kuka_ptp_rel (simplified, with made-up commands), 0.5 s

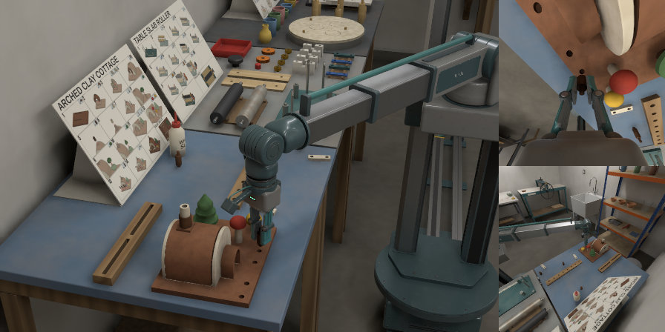R joints 30 93 213 213 0 -94 -1, 818 -439 55, 0 0 -100, -47 -88 0, 15. Torso joints 592. Base. Camera 1973 -141 942, -83 -23 -51, -27 96 0

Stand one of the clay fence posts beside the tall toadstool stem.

PTP_REL {A1 0.06, A2 -0.65, A3 0.9, A4 0.9, A5 0.00, A6 0.66, A7 -0.06}
GRIP(0.0)
